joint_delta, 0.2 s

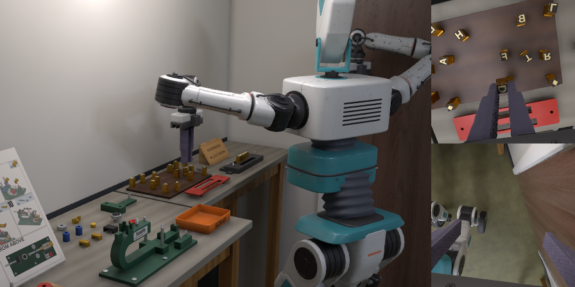R joints 10 115 20 125 -52 98 -139, 281 -340 241, 0 0 -100, 0 -100 0, 128. L joints 117 64 -115 112 -80 85 68, 416 315 87, 0 0 -100, 40 -92 0, 14. Torso joints 333. Base. Camera -1238 1365 632, 79 -56 -24, -57 -82 2

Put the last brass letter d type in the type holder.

R500499500500500500500500 L482401511481521466380486 B500500500
